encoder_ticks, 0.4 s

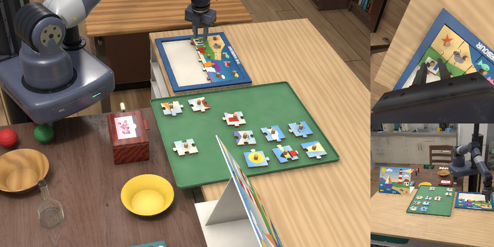R joints -91 74 45 4 54 154, 41 651 40, -6 12 -99, 91 41 0, 30. Torso joints 584. Base. Camera 1191 -486 1011, -55 51 -66, 66 75 3
1018,2886,2561,2095,2664,3800,30,584,0,0,2048

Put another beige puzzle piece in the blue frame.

1057,2823,2625,2109,2673,3679,30,584,0,0,2048
